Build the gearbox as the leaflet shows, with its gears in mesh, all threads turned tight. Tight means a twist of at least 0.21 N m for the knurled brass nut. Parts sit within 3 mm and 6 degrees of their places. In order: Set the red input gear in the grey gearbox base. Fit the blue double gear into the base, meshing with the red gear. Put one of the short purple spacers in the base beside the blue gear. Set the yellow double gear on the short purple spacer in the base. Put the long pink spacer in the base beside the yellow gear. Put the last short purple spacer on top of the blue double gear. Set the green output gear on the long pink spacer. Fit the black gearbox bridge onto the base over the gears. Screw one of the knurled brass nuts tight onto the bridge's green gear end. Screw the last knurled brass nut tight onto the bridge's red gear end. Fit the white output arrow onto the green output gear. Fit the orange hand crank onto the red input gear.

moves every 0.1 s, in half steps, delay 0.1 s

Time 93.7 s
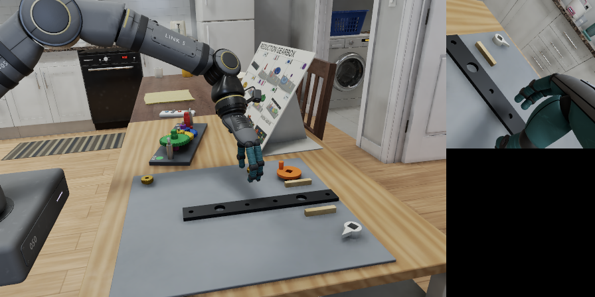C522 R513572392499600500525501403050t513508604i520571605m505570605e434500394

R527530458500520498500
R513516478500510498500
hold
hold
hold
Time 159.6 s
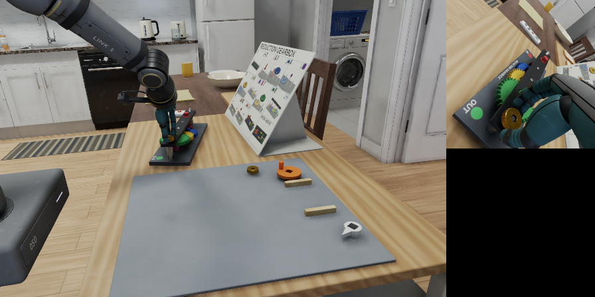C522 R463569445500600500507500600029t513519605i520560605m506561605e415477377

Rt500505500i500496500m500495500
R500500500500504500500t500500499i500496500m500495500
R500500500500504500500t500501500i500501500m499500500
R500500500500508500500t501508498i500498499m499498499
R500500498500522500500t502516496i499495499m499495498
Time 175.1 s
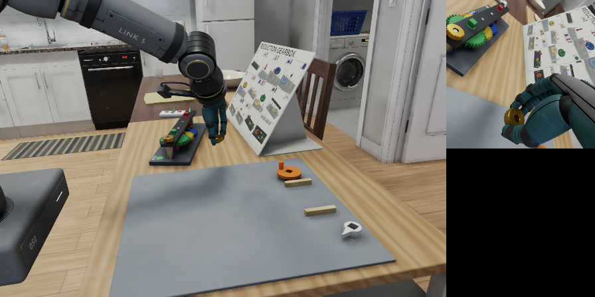C522 R493560418501600499516501599020t513522604i520554605m505555606e426484362

R475518491502440502500
R483520494500462502500
R492514497500480502500
hold
hold
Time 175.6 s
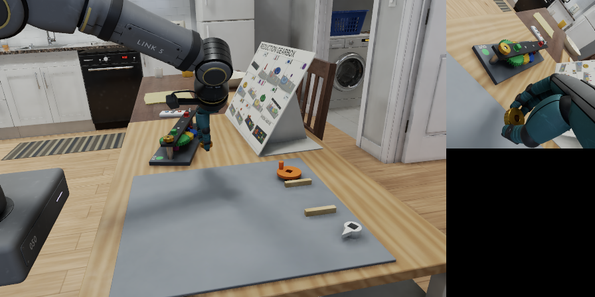C522 R489563416501600500482500598020t513522604i520554605m505555606e430488360

hold
hold
B500502500
B500509500
B500519500
B499529500
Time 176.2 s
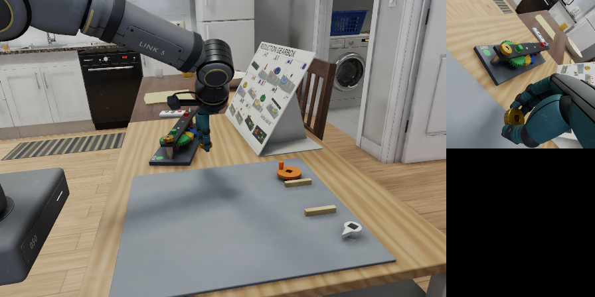C522 R488563418500600500481500598020t513522604i520554605m505555606e430489364

Rt500520494 B499538500
R498498502 B499546500
B499553500
B499559500
B499564500
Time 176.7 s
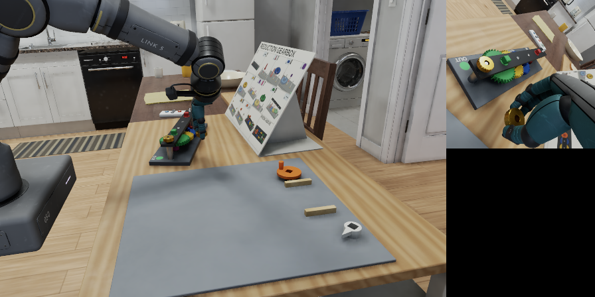C522 R483563442500600500481500598020t512522604i520554605m505555606e424488389

B499568500
B499570500
B499569500
B499568500
B499565500
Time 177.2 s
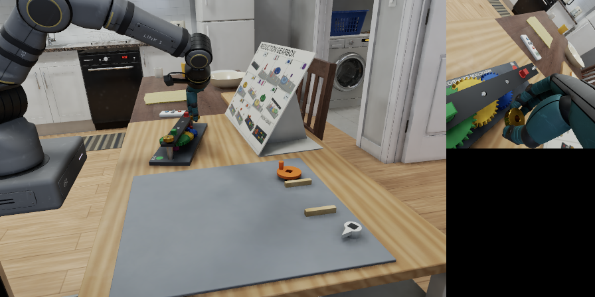C522 R476563478500600500481500598020t511522604i520554605m505555606e417488425

B499561500
B499555500
B499548500
B499540500
B500531500
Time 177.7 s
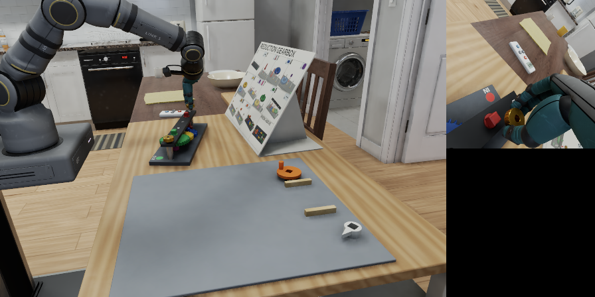C522 R471563507500600500481500598020t511522604i520554605m505555606e412488453

B500522500
B500512500
Rt503520494m500489495
hold
hold
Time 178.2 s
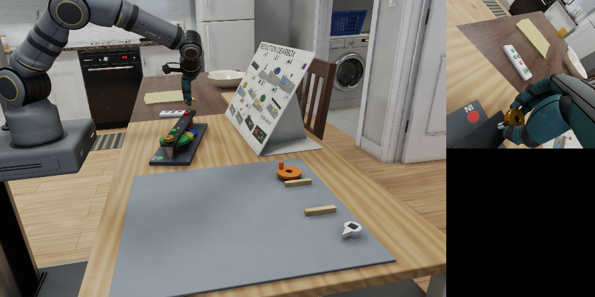C522 R469563515500600500481500598020t512522604i520554605m505555606e411488459

hold
R500508500
R500516498
R500516498
R500512500
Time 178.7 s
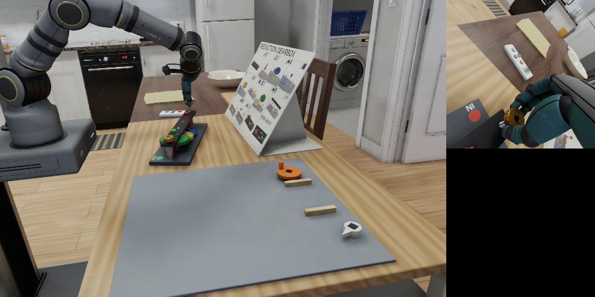C522 R469565515500600500481500598020t513522605i520554605m505555605e412489458

R500512500
R500516500
R500514498
hold
hold
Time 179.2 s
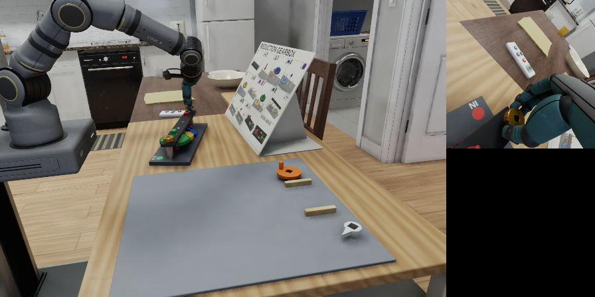C522 R469568515500600500481500598020t512522605i520554605m505555605e412490458

R500500498
hold
hold
R502500498500506500500
R502500498500514500500
R502498498500534500500
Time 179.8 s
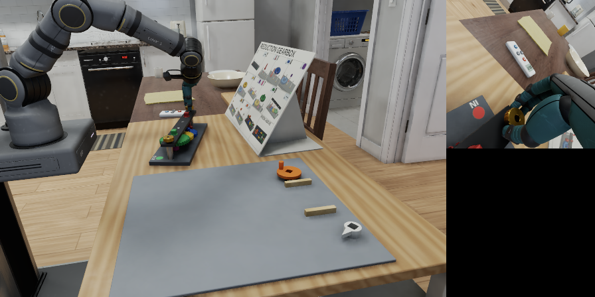C522 R469568515500600500484500599020t512522605i520554605m505555605e412490458

R502498498500556500500
R502498498500586500500
R502500498500610500500
R500500498500626500500
R500502498498628500500
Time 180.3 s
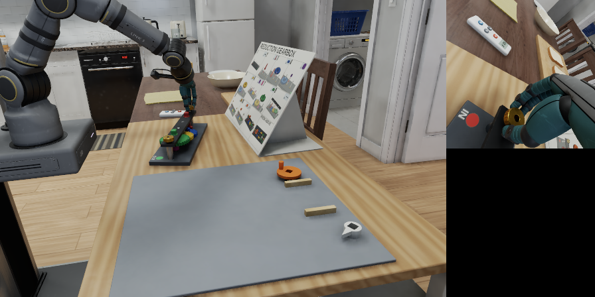C522 R469568515500600500545500589020t512522605i520554605m505555605e401480461

R500500496500612500500
R500498496500590498500
R500500498502574498500
R500500498500568500500e459494576
R500500498500568500500
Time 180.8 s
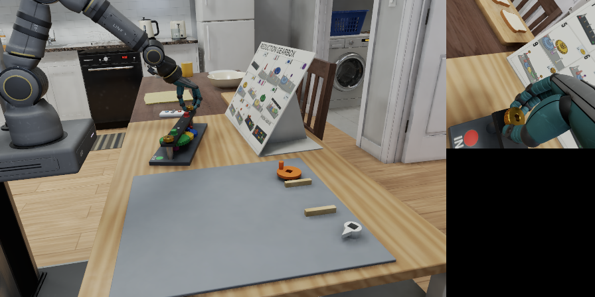C522 R469568515499600500592500540020t513522605i520555605m505555605e389475477

R500500498498572500500e462508581
R500500498498574500500
R500500498496582498500
R502498498496600498500
R502498498496618498500
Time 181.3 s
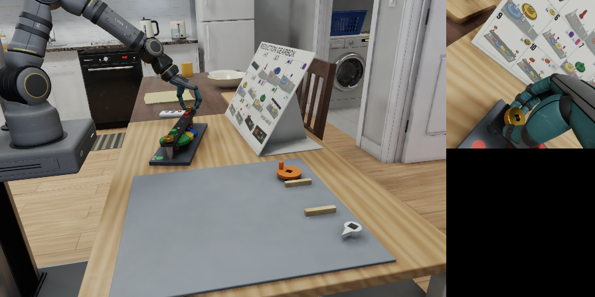C522 R470568515499600501599501483020t512523604i520555605m505555605e382478495

R500498498496630498500
R500498498496634498500
R500498498498636500500
R500498498498636500500
R500498500500636500500
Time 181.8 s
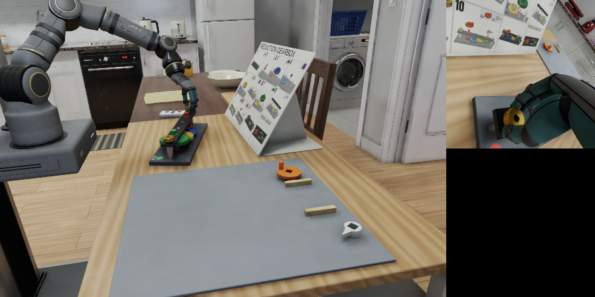C522 R470568515500600501541501409020t513522605i520554605m505555605e387494513

R500498500498634500500
R500498500500634502500
R498500500500616502500
R498498498500576502500
R498498498500536502500
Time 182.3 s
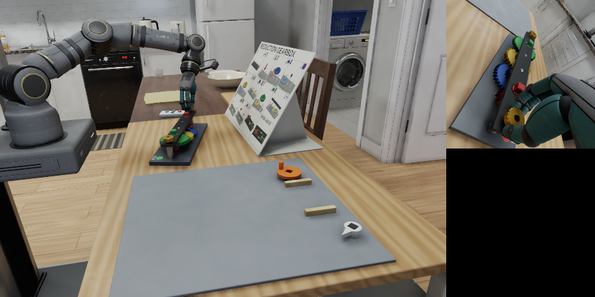C522 R470568515500600500453500412020t512522605i520554605m505555605e406511512

hold
hold
hold
R500498500500498500500t501512497i499494498m500493498
R500498500500494500500t500502500i500499500m500499500
R500494500500482500500t500499500i500501500m500501500
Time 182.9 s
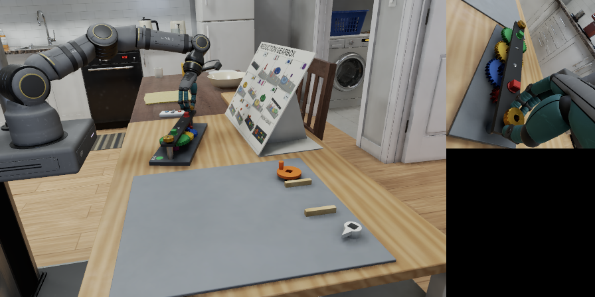C522 R470568515500600500451500413020t513522605i520555605m506555606e407512512

R500490500502468500500t500498500i500501500m500501500
R500490500502442500500t500498500i500502500m500502500
R500492498500416500500t500497500i500502500m500502500
R500494498500390500500t500495500i499506500m500506499
R500496498498372500500
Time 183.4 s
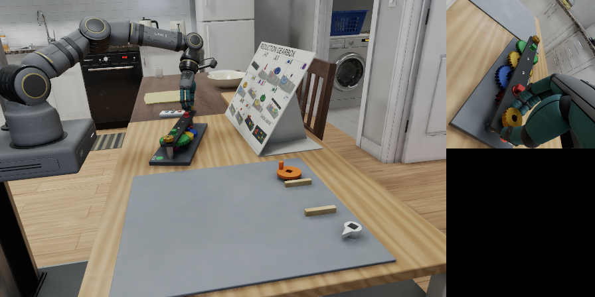C522 R470567515500600501487501401027t513519605i521558606m506559606e396503515

R500498498498362500500t500498499m500504499
R500500498498358500500i500501500m500501500
R500500498500358500500
R498502498500358500500
R498502500502356500500
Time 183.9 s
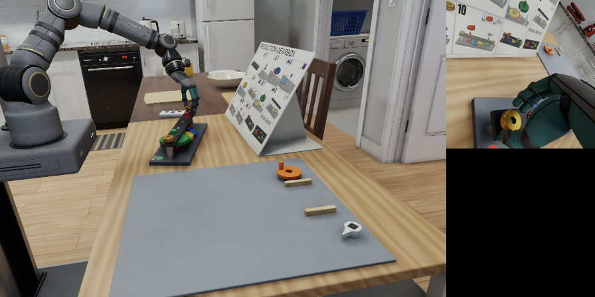C522 R470567515499600500576500435034t513516604i520563606m506563605e381484505

R496504500502360500500
R498500500502380500500
R500496498502404498500
R502492498502422498500e530484416
R504494498502428498500e533492421
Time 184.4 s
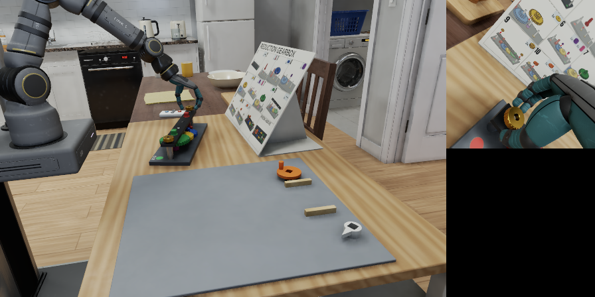C522 R469568515498600499597502523034t513516604i520563606m505563605e385475483

R504496498502428498500
R504496498502426498500e539504427
R504494500502424500500
R504494502504414500500
R504496502504394502500
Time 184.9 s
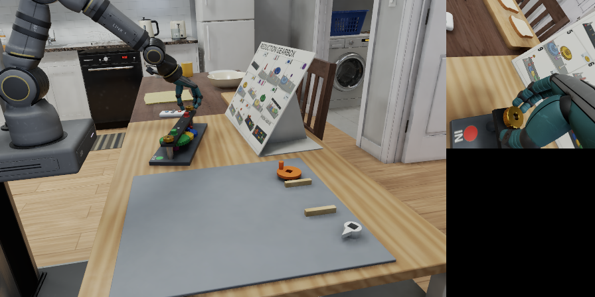C522 R469567515500600498571502571034t513516604i520563606m505563605e394476469

R504496500504374502500
R502496500504362502500
R502496498504360502500
R502498496502358502500
R501500494502358502500
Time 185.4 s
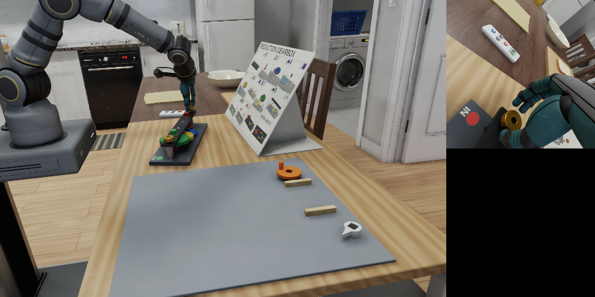C522 R469567515500600499492501600034t513516604i520563606m505563605e411489461

R502502496500358502500
R502502496500360502500
R502502496498360500500
R500500496498378502500
R498500498498420502500
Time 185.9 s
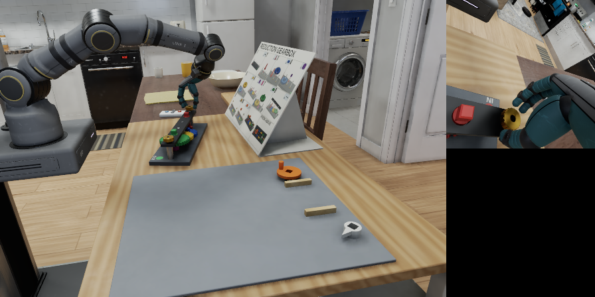C522 R470567515501600501407500536034t513516604i520563606m505563605e425510474

R498500498498460502500
hold
hold
hold
R500502498500502500500t500501501i500497500m500498500
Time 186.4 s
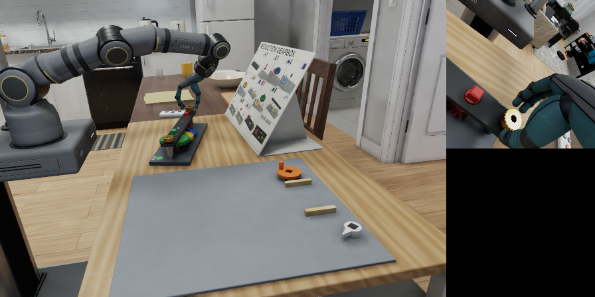C522 R469567515500600500402500519034t513516604i520563606m506563605e426514479

R500506498500504500500t500504501i500494500m500495500
Ri500494500m500495500
R500502498500504500500t500505500i500494500m500495500
Rt500506500i500494500m500495500
R500500500500504500500t500503500m500495500
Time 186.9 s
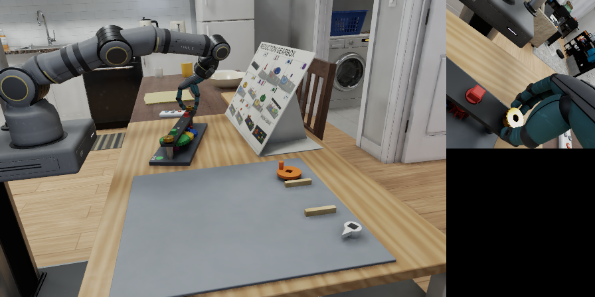C522 R469568515500600500402500521024t513520605i520556606m505557605e426514478

Rt500502499i500497499m500499499
R502500500500506500500t501509497i499495498m500497498
R502500498500522500500t501517495i499492497m500494497
R502498498500542500500t502521494i498489497m499491497
R500498498500576498500
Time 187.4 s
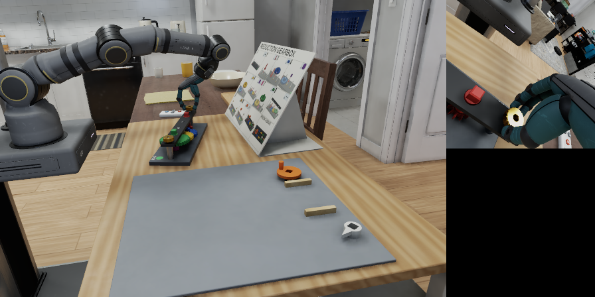C522 R470568515500600500405500533021t512522604i521555605m506556605e426512476

R500498500500606498500i498489497
R500498500500626500500e447402428
R500498500502634500500
R500498500502636500500
R500498498502638500500
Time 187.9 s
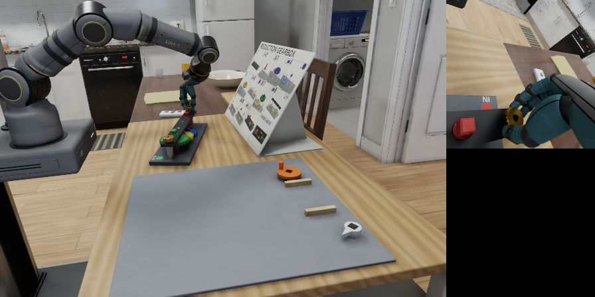C522 R470568515500600499454501589020t513522604i521554606m505555605e415493462

R500498498500638500500
R500498498500636500500
R500500498500636500500
R500500498500632498500
R500500498500614498500
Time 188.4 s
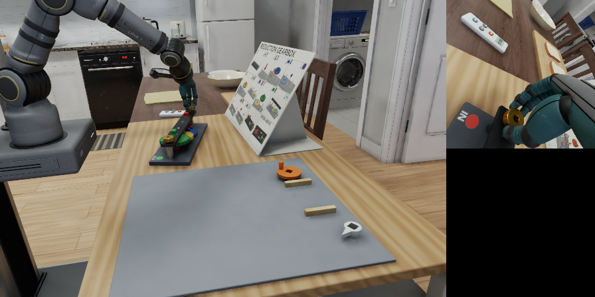C522 R469568515499600500551501586020t511522604i521554606m505555605e397477466

R500498498500592498500
R502498498500576498500
R500498498500568498500e459496574
R500498500500568500500
R500500500498568500500e461508579
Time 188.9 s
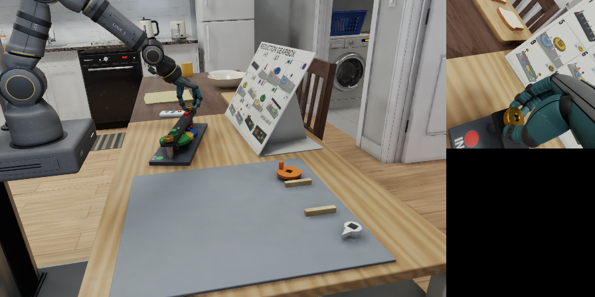C522 R469568515499600501593500537020t511523604i521555606m505556605e387474481

R502498498498570500500t504518494i497488496
R502498498496578498500
R502498498496598498500
R502496498494616499500
R502496500494630499500
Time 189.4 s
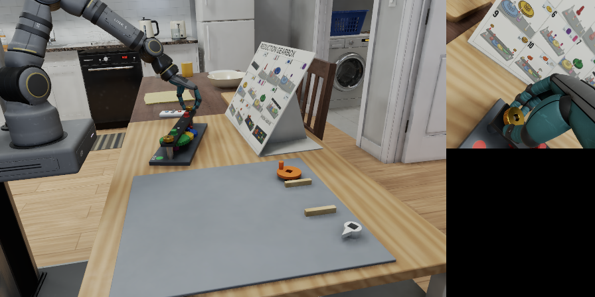C522 R469568515499600502597502478020t513523604i520555606m505556605e380480500

R502496500494634499500e518582595
R500496500496636498500
R500498498498636498500
R500498500498636500500
R500498500498636500500
